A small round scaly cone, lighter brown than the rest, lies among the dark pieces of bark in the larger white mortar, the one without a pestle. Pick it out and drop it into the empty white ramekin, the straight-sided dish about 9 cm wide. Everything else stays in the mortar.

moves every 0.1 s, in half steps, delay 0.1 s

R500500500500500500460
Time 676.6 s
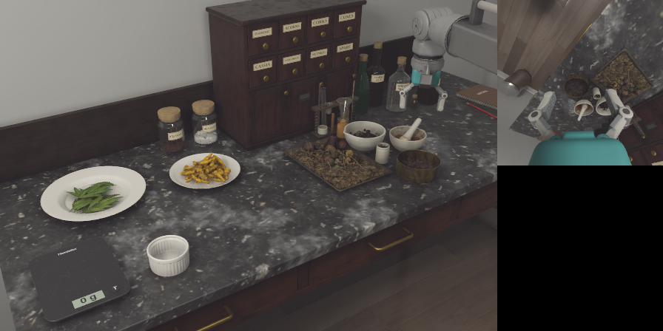C530 R595626524500600500403500526070e601577499

R496500509500500500460
R493500526500498500460
R489500547500496500500
R487500565500494500500
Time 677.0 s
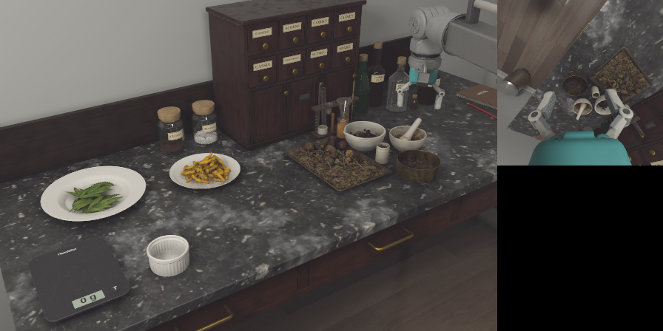C530 R594626527500600500403500525070e601577502

R482500580500492500500
R478500589500490500462
R477500595500492500500
R478500597500492500500
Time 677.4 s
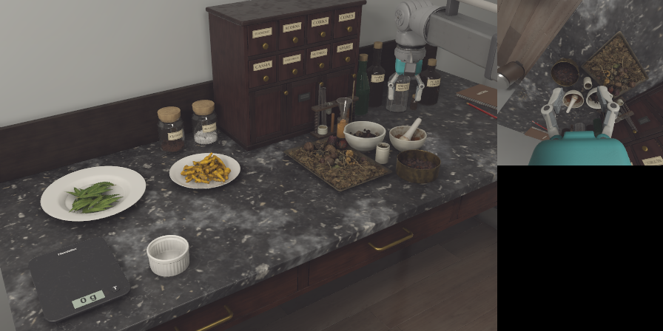C530 R590626545500600500402500518045e597577518

R478500597500490500500
R479500594501490502500
R479500594503492501500
R479500594502492499500
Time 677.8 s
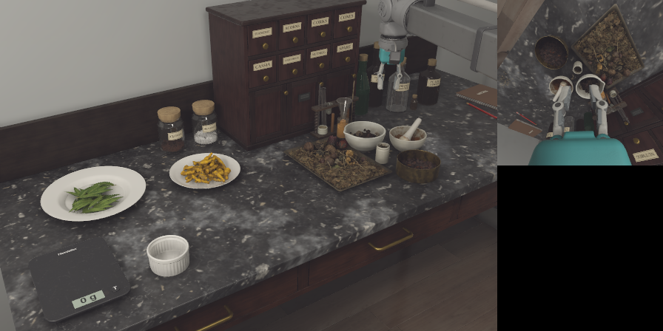C530 R586626566500600500401500512027e592577540

R477500595500490500500
R477500595500492500500
R481500590500492500500
R483500582500492500500
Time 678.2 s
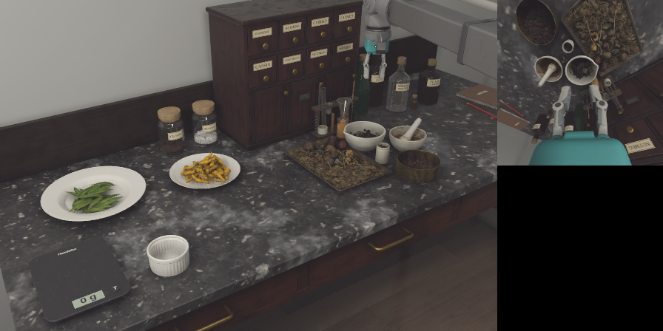C530 R581626587500600500400500506027e587577560

R485500566501494502500
R488500548503496501500
R492498529
R498498511500498500500
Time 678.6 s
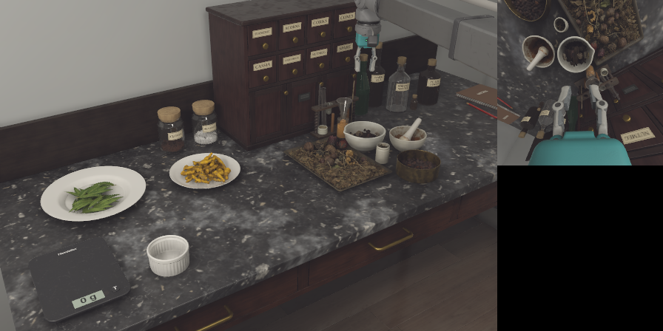C530 R578626601500600500400500501027e584577575

hold
hold
hold
R500504500
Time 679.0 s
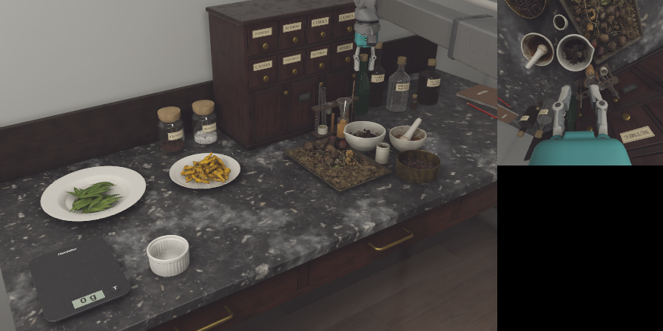C530 R578626601500600500400500501027e583577577

R500512500e500514500
R500526500e500526500
R500538500e500538500
R500550500e500544500
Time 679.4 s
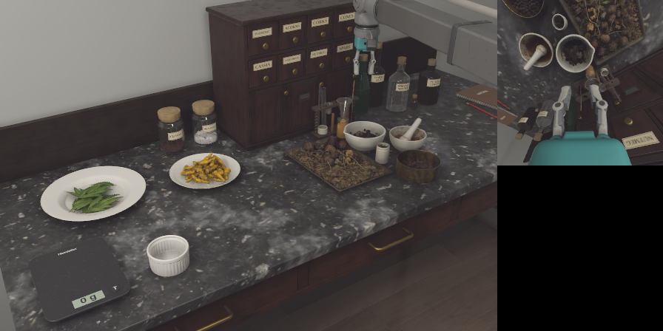C530 R578630601500600500400500501027e583580577

R500558500e500544500
R500558500e500544500
R500556500e500544500
R499556498e500544500
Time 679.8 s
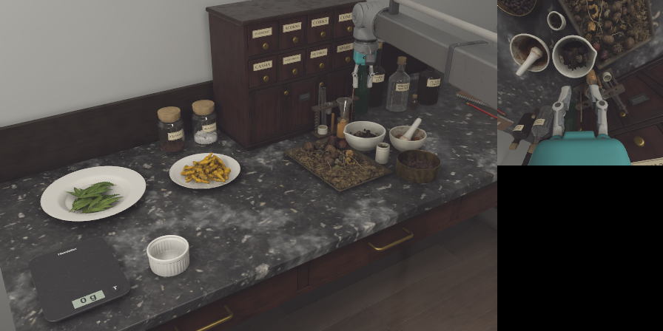C530 R578640601500600500400500501027e583589577

R499558498e499544498
R500556500e500544500
R500556500e500544500
R500556500e500544500
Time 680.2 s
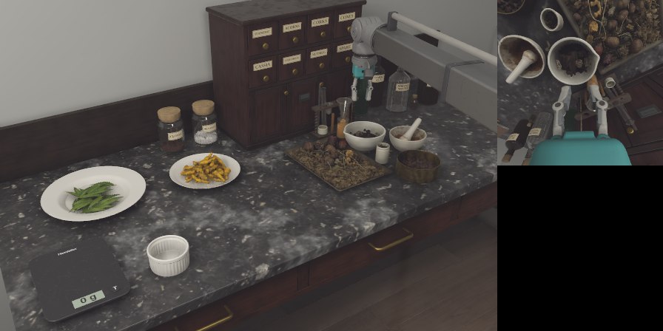C530 R578650601500600500400500501027e583599576

R500556500e500544500
R500556500e500544500
R500552500e500544500
R500540500e500540500
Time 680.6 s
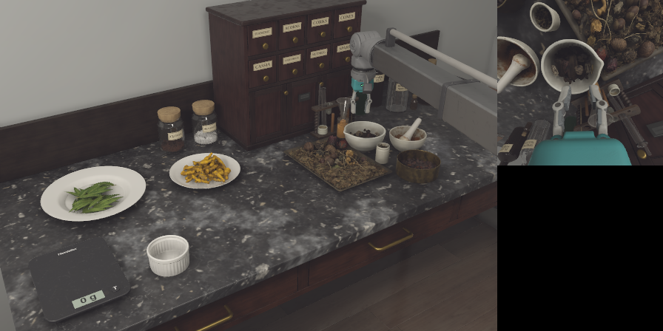C530 R578660601500600500400500501027e583610577

R500524500e500524500
hold
hold
hold
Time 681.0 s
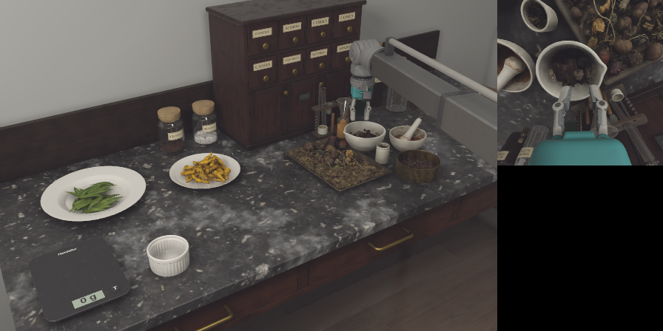C530 R578664601500600500400500501027e583615577

R500508500e500508500
R502524499e500524500
R500540500e500538500
R500548500e500544500
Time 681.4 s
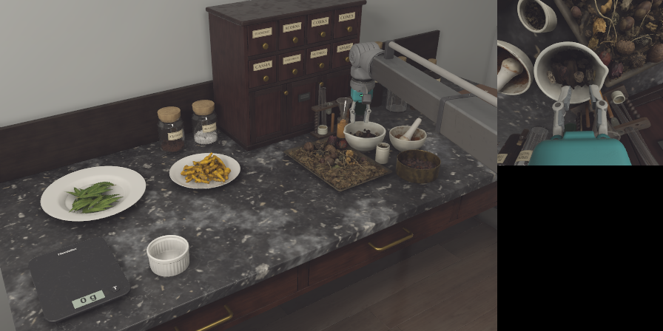C530 R578667601500600500400500501027e583617577

R499548498e500544500
R499538498e500540500
R500522500e500522500
hold
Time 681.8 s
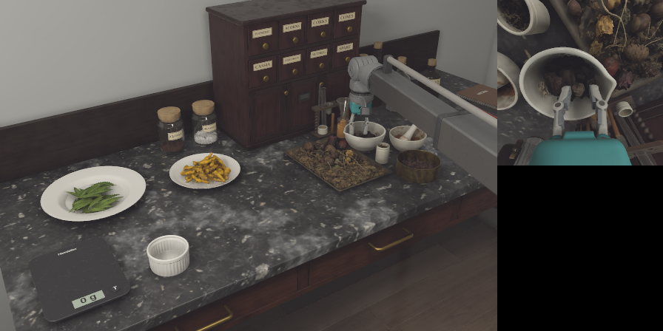C530 R578677601500600500400500501027e583627576

hold
hold
hold
hold
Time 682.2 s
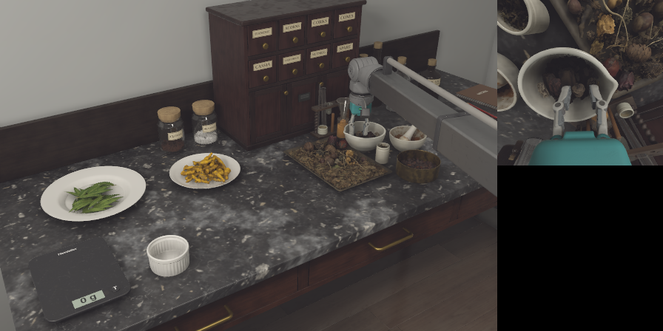C530 R578677601500600500400500501027e583628577

R500500500500500500488
hold
hold
hold
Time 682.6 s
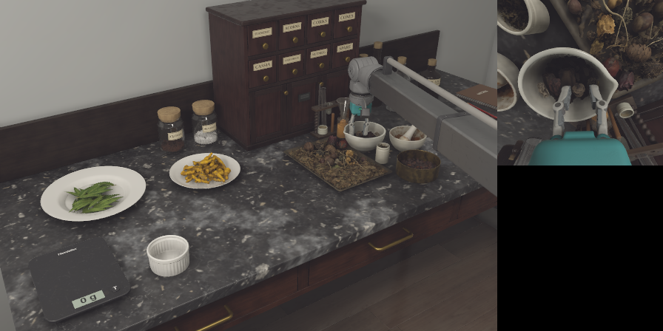C530 R578677601500600500400500501027e583628577

hold
hold
hold
hold
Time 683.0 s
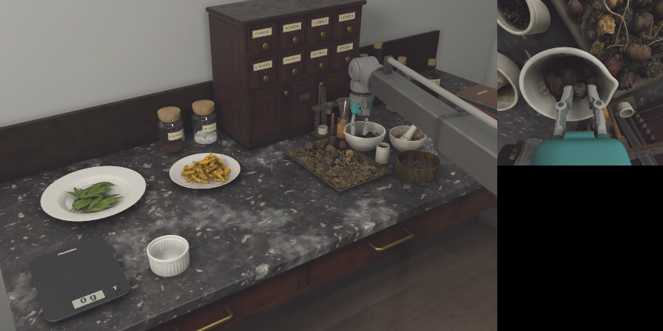C530 R578676601500600500400500501019e583628577

hold
hold
R497502499500500500496
R497496499e497494499
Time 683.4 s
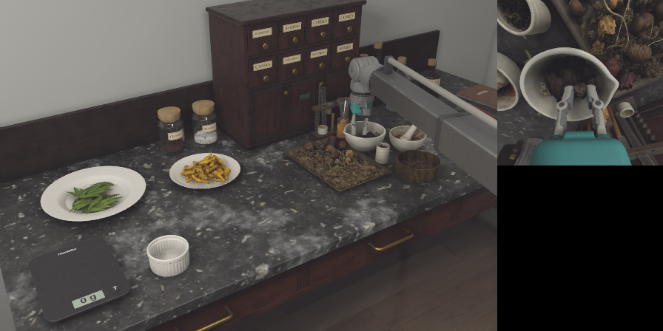C530 R578676601500600500400500501019e583628577

R497482499e498480501
R498462501e497466502
R500446500e499456503
R500442500e498454501
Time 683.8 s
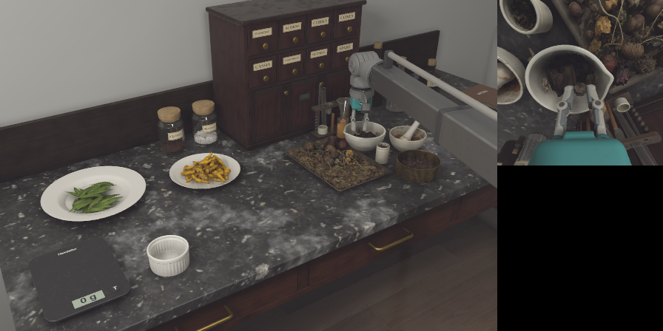C530 R578671601500600500400500501019e583624576

R500444500e500456500
R500448500e500456500
R500462500e500462500
hold
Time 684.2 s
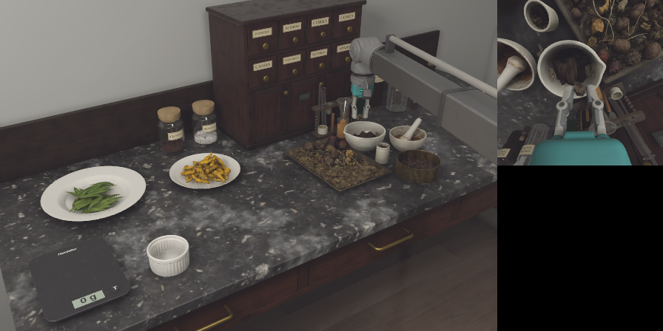C530 R578661601500600500400500501019e583614576

hold
hold
hold
hold
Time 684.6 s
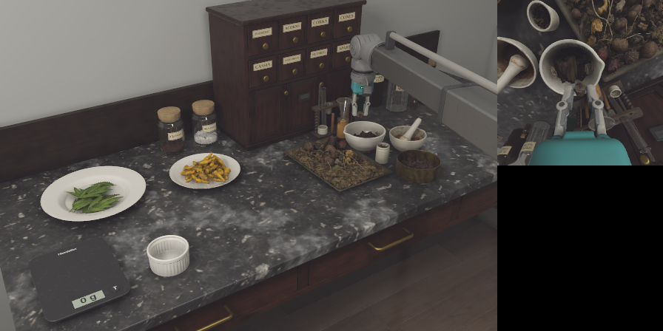C530 R578660601500600500400500501019e583611576

hold
hold
hold
hold
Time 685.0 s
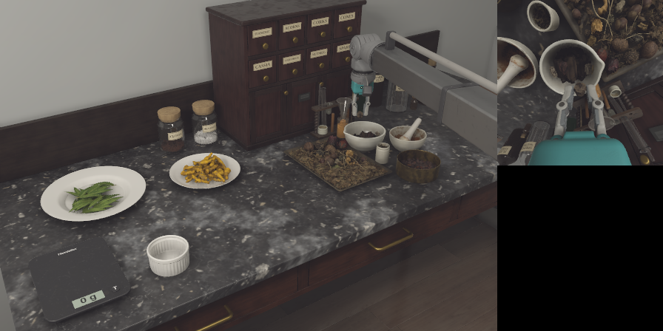C530 R578660601500600500400500501019e583611576

hold
R489498486
R474498469
R456498452
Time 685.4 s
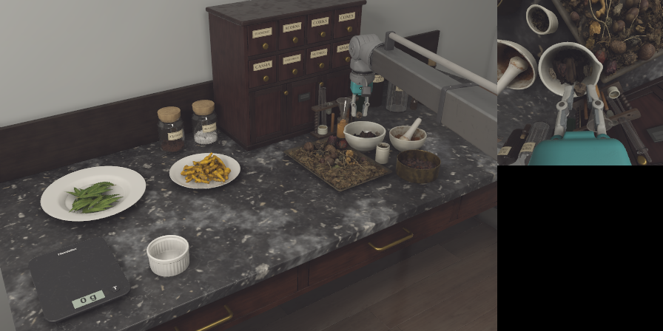C530 R576660599500600500400500501019e582611576

R444500441
R433500431
R427500423
R425500419
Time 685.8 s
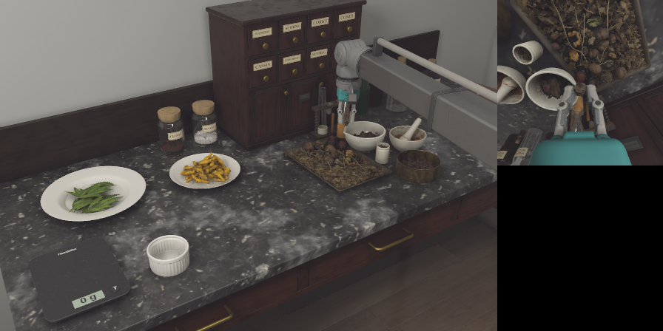C530 R563660586500600501400500501019e572611564

R424500420
R425500422
R425500422
R425500419
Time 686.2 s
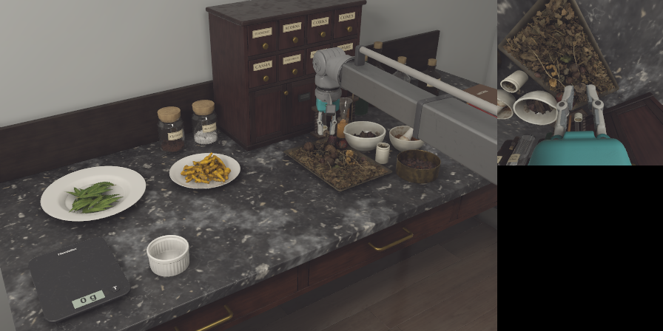C530 R546660569500600501400500501019e558611547

R425500419
R425500422
R425500422
R424500420
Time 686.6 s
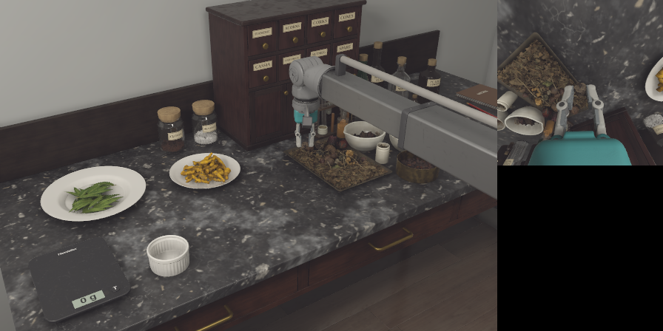C530 R530660551500600501400500501019e543611531

R425500419
R426500421
R426500421
R425500422
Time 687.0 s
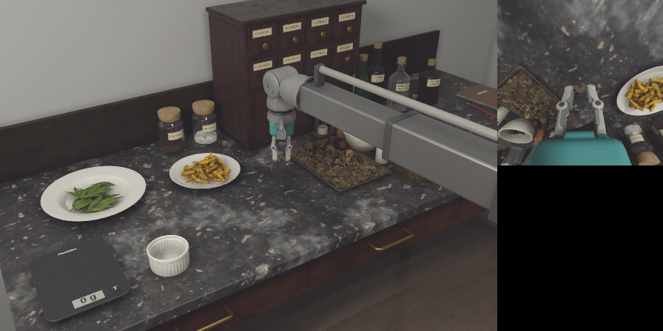C530 R513660534500600501400500501019e529611514

R425500422
R425500422
R426500421
R426500421
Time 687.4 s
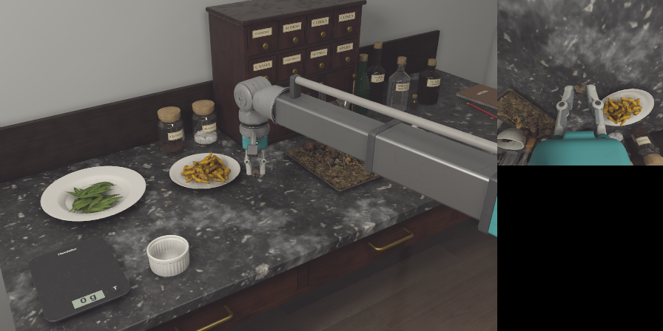C530 R497660517500600501400500501019e514611499

R425500422
R424500420
R424500420
R425500419
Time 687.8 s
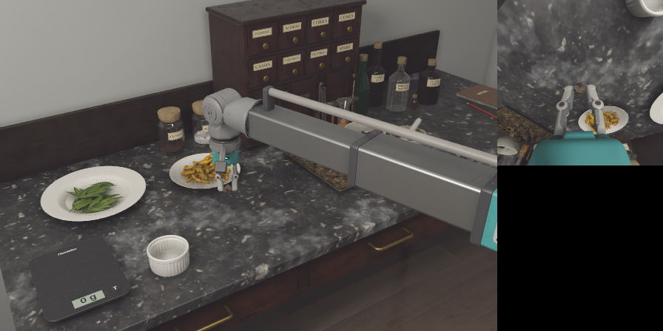C530 R480660499500600501400500501019e500611483

R426500421
R425500422
R426500424
R432500430
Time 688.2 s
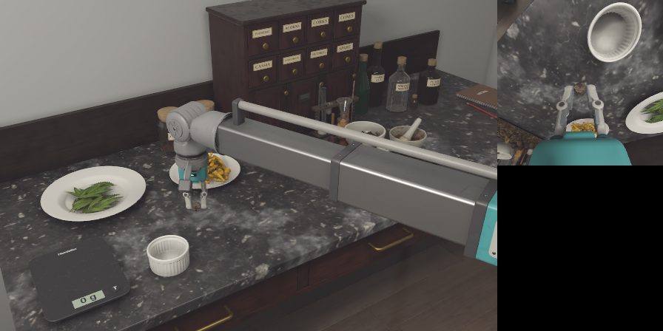C530 R464660482500600501400500501019e485611468

R441500436
R454500449
R466500465
R482500483
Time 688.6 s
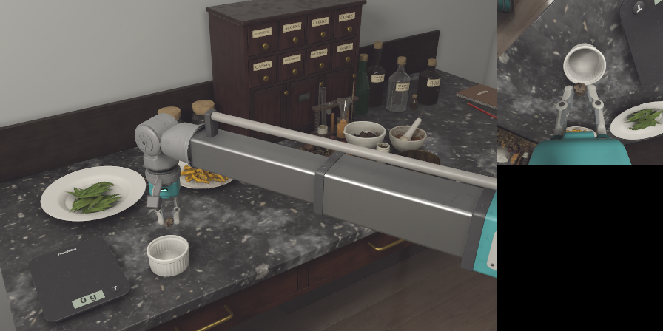C530 R452660469500600501400500501019e473611456

hold
hold
hold
hold
R500504500
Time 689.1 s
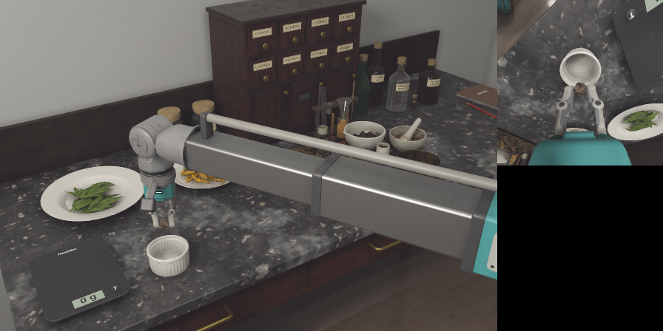C530 R450660468500600501400500501019e471611454

R500516500e498516501
R500532500e498532501
R500548500e498542501
R500556500e498544501
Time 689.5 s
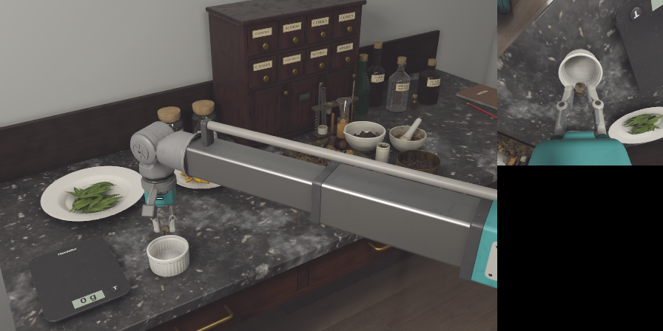C530 R450665468500600501400500501019e471615454

R500558500e498544501
R500558500e498544501
R500556500e498544501
R500554500e498544501
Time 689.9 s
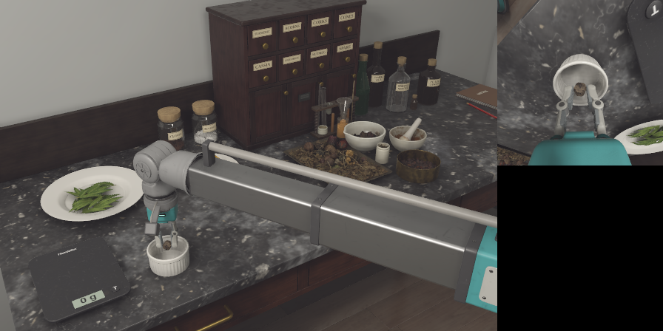C530 R450675468500600501400500501019e471625454

R500544500e498544501
R500528500e498528501
hold
R502496499
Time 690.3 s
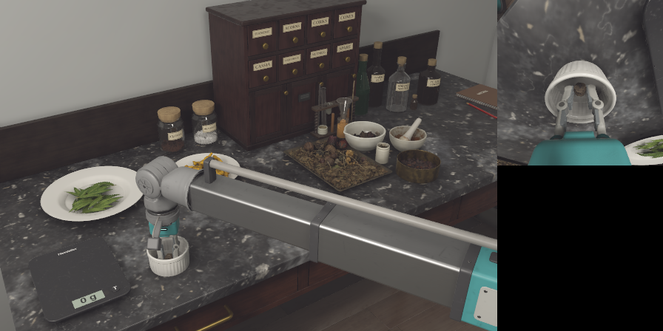C530 R450683468500600501400500501019e471634454

hold
hold
R500500500499500498515
hold
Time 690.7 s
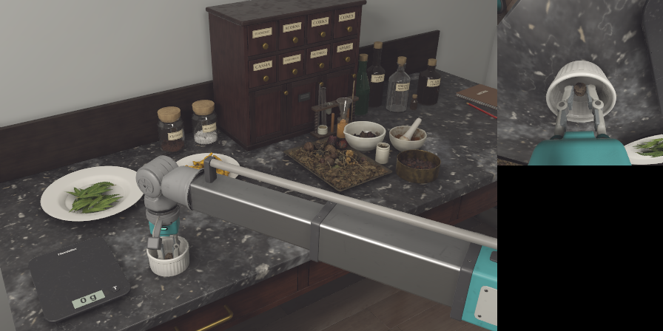C530 R450682468500600500400500501019e471633454

hold
hold
hold
hold
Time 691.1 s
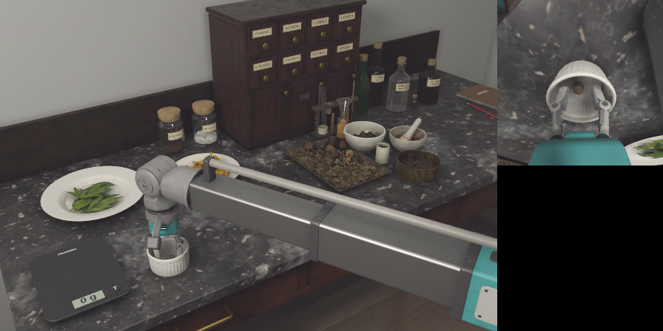C530 R450682468501600500400501501034e471633454

hold
hold
hold
R500494500
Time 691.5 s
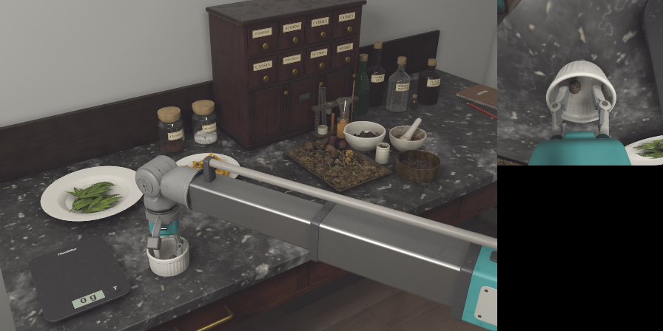C530 R450682468501600500400501501034e471633454

R500482500e502484499
R500468500e502468499
R500454500e502460499
R500442500e502456499
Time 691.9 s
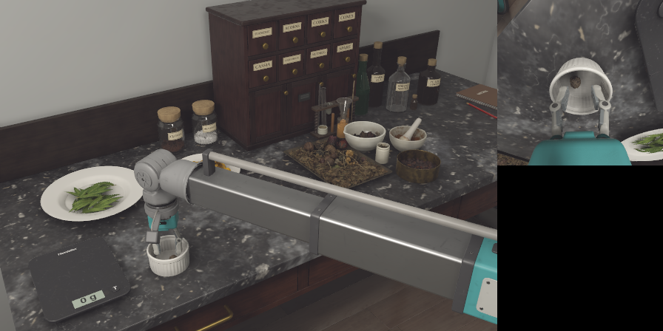C530 R450677468501600500400501501034e471630454

R500442500e502456499
R500444500e503456501
R500442500e503456501
R500444500e502456499
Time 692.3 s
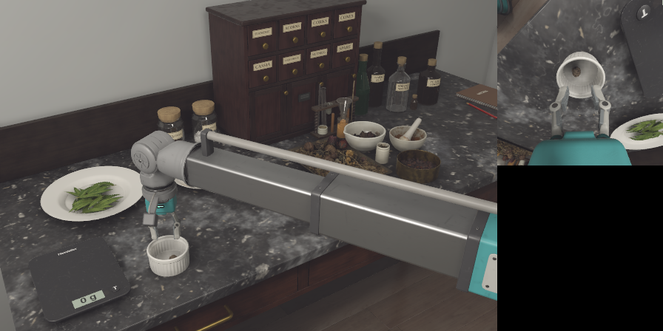C530 R450667468501600500400501501034e471620454

R500444500e502456499
R500446500e502456499
R500454500e502456499
R500470500e503470501
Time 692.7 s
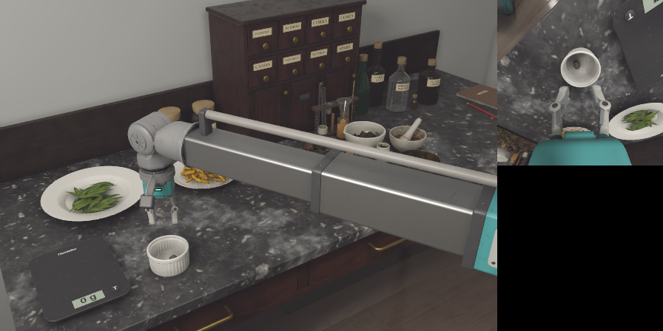C530 R450657468501600500400501501034e471610454

hold
hold
hold
hold
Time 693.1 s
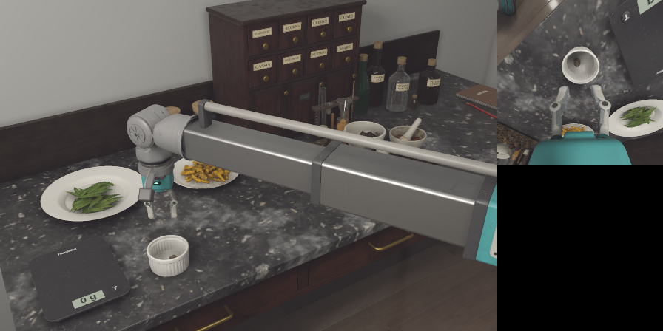C530 R450655468501600500400501501034e471606454

hold
hold
hold
hold
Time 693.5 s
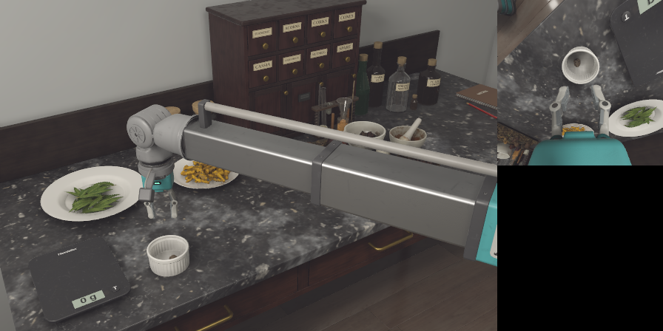C530 R450655468501600500400501501034e471606454

hold
hold
hold
hold
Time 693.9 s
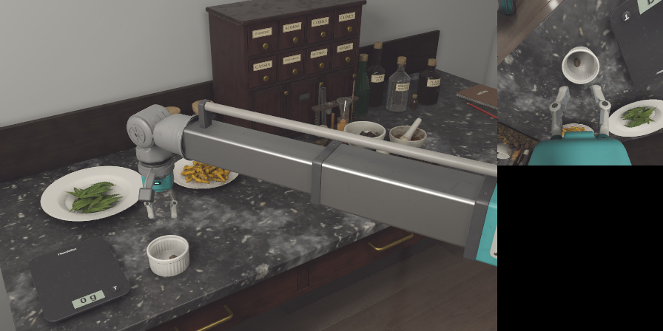C530 R450655468501600500400501501034e471606454

done
